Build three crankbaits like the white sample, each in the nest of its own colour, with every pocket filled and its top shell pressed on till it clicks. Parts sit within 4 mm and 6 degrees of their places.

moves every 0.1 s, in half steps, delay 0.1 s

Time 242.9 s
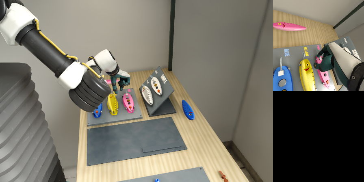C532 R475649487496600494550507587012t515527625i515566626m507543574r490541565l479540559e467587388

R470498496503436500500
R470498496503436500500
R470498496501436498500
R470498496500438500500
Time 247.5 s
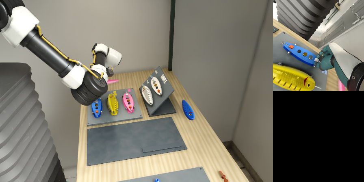C532 R447655481500600500401500485006t515531625i515562626m507543574r490541565l479540559e460598410

R499496502500498500500m500500497r500500497
R499496502500494500500m500500497l500500497
R498496503500492500500m500500497r500500497
Rm500500497r500500497l501500498
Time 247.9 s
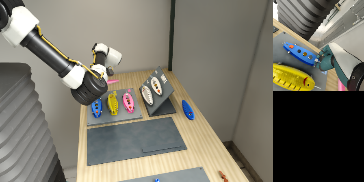C532 R447655481500600500401500483006t515531624i515562625m507543571r490540563l479540557e459599411

Ri501493498m500500497l501501498
Rt501508498m500500497r500501497l500501498
Ri501493498m500500497l500500498
Rl500501498
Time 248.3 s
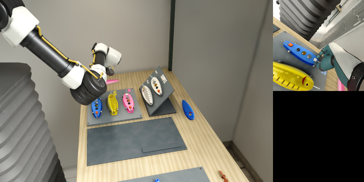C532 R446655481500600500402500481005t515532624i515561625m507544568r490541560l479540554e459599412

Rm500501498r500501498
Rr500501499
Rt501504499i501496499m499500501r500500501l501500501
Rt500499500i500501500m499498504r500499504l501498503
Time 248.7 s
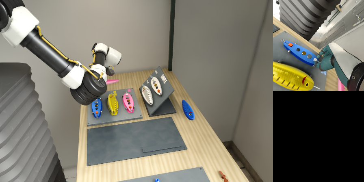C532 R446655481500600500402500481005t515532624i515561625m507544565r490542558l479541552e459599412

Rt500495500i499505500m500497506r500497505l501498506
Rt500494500i499506500m500500507l500499505
Rm500502504r500499503
Rt500498500i500502500m500502503r500500502l500500502
